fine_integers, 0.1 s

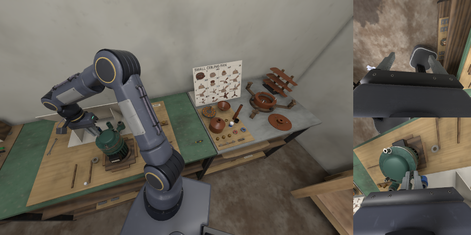R 458 -308 239, -17 1 -99, 94 30 -16, 9. L 436 400 324, 0 -1 -100, 26 -96 1, 92. Base. Head -76 52. Camera -9 -73 793, 14 -60 -78, -97 -24 0
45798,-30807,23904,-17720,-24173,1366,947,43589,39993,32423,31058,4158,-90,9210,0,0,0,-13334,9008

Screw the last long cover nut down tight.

45789,-30835,23936,-23077,-19561,2006,9,43595,39981,32422,31060,4158,-97,9210,7,5,3,-13330,9008
